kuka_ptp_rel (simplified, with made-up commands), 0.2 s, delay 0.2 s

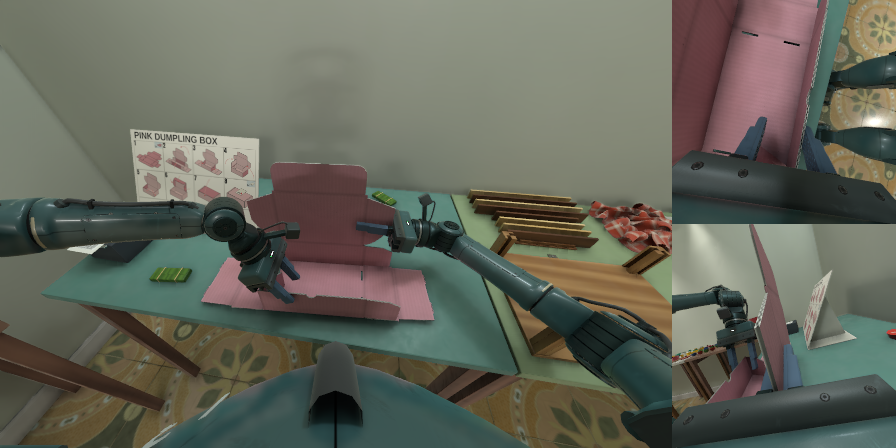R joints 41 36 -52 77 153 -56 -96, 514 -62 143, 9 99 10, 99 -8 -8, 2. L joints 91 48 -107 116 97 -54 -33, 387 99 75, -4 -41 -91, -100 9 1, 48. Torso joints 374. Base. Head 0 42. Camera 113 0 509, 74 0 -67, 0 -100 0

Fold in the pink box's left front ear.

R: PTP_REL {A1 -0.04, A2 0.02, A3 0.04, A4 -0.06, A5 0.06, A6 -0.10, A7 -0.06}
R: GRIP(0.0)
L: PTP_REL {A1 -1.71, A2 4.14, A3 2.26, A4 -5.68, A5 5.95, A6 -1.98, A7 -7.33}
L: GRIP(0.3)
